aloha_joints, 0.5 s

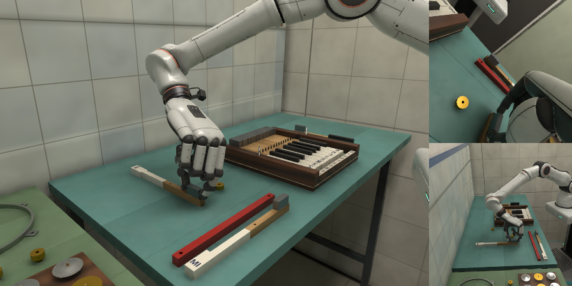R joints -10 56 59 -9 113 163, 642 209 42, 8 23 -97, -94 34 0, 23, tips 22 35 177, 22 96 178, 9 62 105, -14 57 94, -31 55 85. Torso joints 486. Base. Camera 346 758 350, 39 -86 -31, -91 -41 -1
[-0.177, 0.982, 1.032, -0.162, 1.981, 2.837, 0.17, 0.022, 0.035, 0.177, 0.022, 0.096, 0.178, 0.009, 0.062, 0.105, -0.014, 0.057, 0.094, -0.031, 0.055, 0.085, 0.486, 0.000, 0.000, 0.000]

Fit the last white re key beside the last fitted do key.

[-0.176, 0.981, 1.036, -0.160, 1.977, 2.836, 0.04, 0.021, 0.042, 0.176, 0.022, 0.088, 0.177, 0.009, 0.061, 0.100, -0.014, 0.057, 0.090, -0.030, 0.056, 0.081, 0.486, 0.000, 0.000, 0.000]
